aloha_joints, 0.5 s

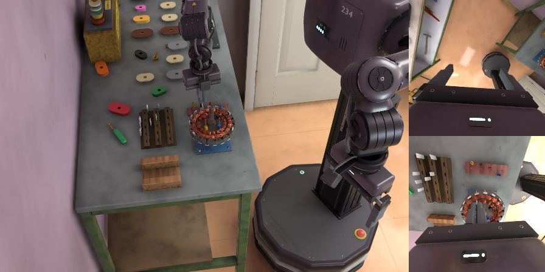R joints 87 61 -107 116 -73 -10 70, 393 -252 146, 1 0 -100, -96 27 -1, 1. L joints -17 140 18 91 -81 47 111, 459 407 468, 0 0 -100, 0 -100 0, 110. Torso joints 828. Base. Camera 952 705 1269, -33 -56 -76, -85 53 -3
[-0.294, 2.440, 0.308, 1.596, -1.412, 0.816, 1.939, 1.00, 1.518, 1.063, -1.862, 2.029, -1.269, -0.179, 1.217, 0.01, 0.828, 0.000, 0.000, 0.000]

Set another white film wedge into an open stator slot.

[-0.296, 2.441, 0.308, 1.595, -1.411, 0.817, 1.940, 1.00, 1.436, 0.925, -1.854, 2.212, -1.294, -0.301, 1.515, 0.00, 0.828, 0.000, 0.000, 0.000]
